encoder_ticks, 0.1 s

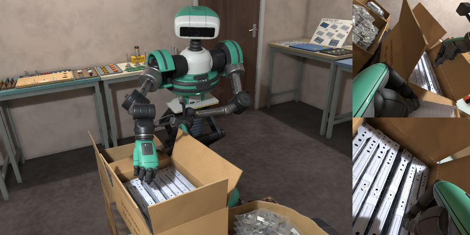R joints 74 44 -29 52 39 -83 -3, 641 -510 930, -21 -12 -97, 96 -19 -19, 0, tips 15 40 125, 17 50 125, 6 45 64, -10 42 57, -22 42 52. L joints 57 -11 -82 81 -18 -47 154, 448 -360 922, 15 -97 -21, -98 -18 11, 0, tips 16 -43 124, 17 -52 126, 7 -45 63, -10 -43 56, -22 -42 51. Torso joints 212. Base. Camera 1391 -743 1483, -83 38 -40, 44 90 -5
2892,2544,1715,2641,2494,1109,2019,0,15,40,125,17,50,125,6,45,64,-10,42,57,-22,42,52,2695,1924,1120,2970,1844,1512,3800,0,16,-43,124,17,-52,126,7,-45,63,-10,-43,56,-22,-42,51,212,0,0,2048

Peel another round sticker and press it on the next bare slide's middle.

2888,2544,1714,2642,2490,1118,2021,0,16,48,122,18,44,124,7,45,64,-10,42,56,-22,42,52,2695,1925,1120,2969,1845,1513,3800,0,18,-67,113,22,-26,113,7,-45,63,-11,-42,56,-21,-42,51,212,0,0,2048
